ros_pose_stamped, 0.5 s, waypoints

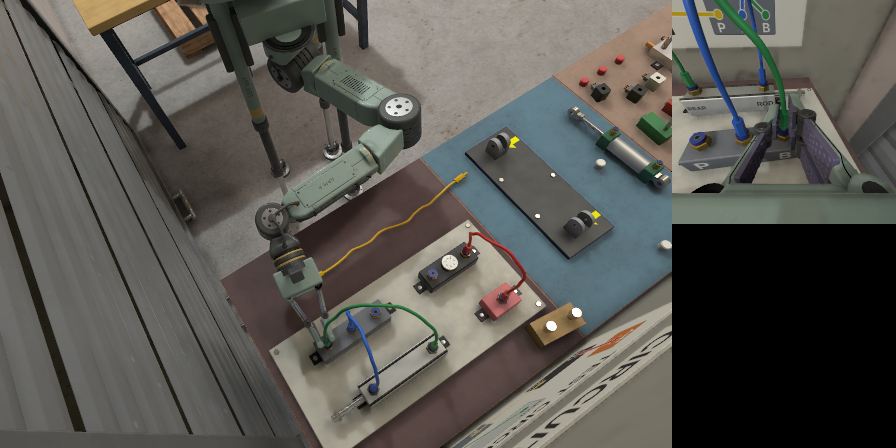R 917 -157 99, 95 8 -31, 9 -100 1, 10. Base. Camera 1121 -121 960, -44 7 -90, 33 94 -9
pose: {position: {x: 0.9171, y: -0.1569, z: 0.0991}, orientation: {x: -0.807, y: -0.042, z: -0.588, w: 0.021}}
gripper: {position: 0.0104}
base: {forward: 0.0000, left: 0.0000, turn_left: 0.000}

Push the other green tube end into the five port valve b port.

pose: {position: {x: 0.9180, y: -0.1571, z: 0.0860}, orientation: {x: -0.813, y: -0.041, z: -0.580, w: 0.023}}
gripper: {position: 0.0000}
base: {forward: 0.0001, left: 0.0000, turn_left: 0.000}
